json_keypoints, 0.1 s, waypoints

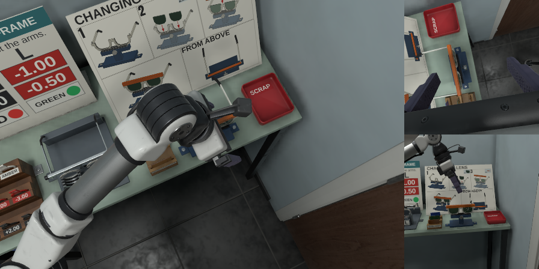R 703 -207 223, 5 -42 -91, -99 -12 0, 110. Camera 505 -102 880, 30 -10 -95, -31 -95 1
{"arm": {"points": [696.0, -157.0, 332.1, 767.1, -199.5, 223.7, 638.0, -215.0, 223.1]}}

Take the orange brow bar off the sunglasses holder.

{"arm": {"points": [699.7, -156.2, 329.3, 772.3, -199.2, 222.0, 643.3, -215.0, 219.8]}}
